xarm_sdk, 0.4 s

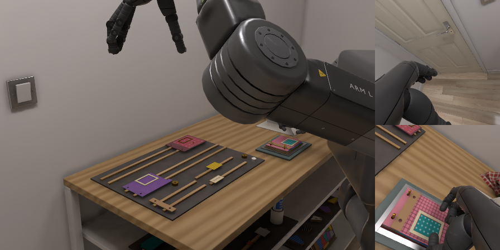R 48 -707 66, 6 14 -99, 81 -59 -3, 26, tips 16 18 107, 16 75 108, 6 44 74, -10 40 66, -21 39 60. L 465 82 531, 0 0 -100, -100 0 0, 96, tips 15 12 123, 21 -106 124, 4 -106 125, -13 -107 122, -28 -104 102. Base. Camera 331 787 646, 8 -93 -35, -100 -9 0
right.set_servo_cartesian([48.4, -707.2, 65.9, -178.1, -8.5, 53.8])
right.set_gripper_position(233)
right.move_thumb(16.0, 18.2, 107.0)
right.move_index(16.3, 75.5, 107.8)
right.move_middle(6.4, 43.7, 73.9)
right.move_ring(-9.6, 40.4, 65.9)
right.move_little(-21.4, 38.9, 59.6)
left.set_servo_cartesian([465.3, 81.6, 531.1, 179.9, 0.0, -90.0])
left.set_gripper_position(850)
left.move_thumb(15.1, 12.0, 123.1)
left.move_index(21.1, -105.7, 124.2)
left.move_middle(4.0, -106.2, 125.3)
left.move_ring(-12.5, -106.9, 121.5)
left.move_little(-28.1, -104.4, 102.2)
base.move(0.0, 0.0, 0.0)

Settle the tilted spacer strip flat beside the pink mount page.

right.set_servo_cartesian([51.7, -705.1, 65.4, -178.5, -7.7, 60.3])
right.set_gripper_position(168)
right.move_thumb(17.2, 23.2, 106.0)
right.move_index(17.5, 69.4, 107.8)
right.move_middle(6.4, 43.7, 73.4)
right.move_ring(-9.9, 39.9, 65.2)
right.move_little(-21.2, 38.9, 59.6)
left.set_servo_cartesian([465.4, 81.7, 531.1, 179.9, -0.1, -90.0])
base.move(0.1, 0.0, 0.0)
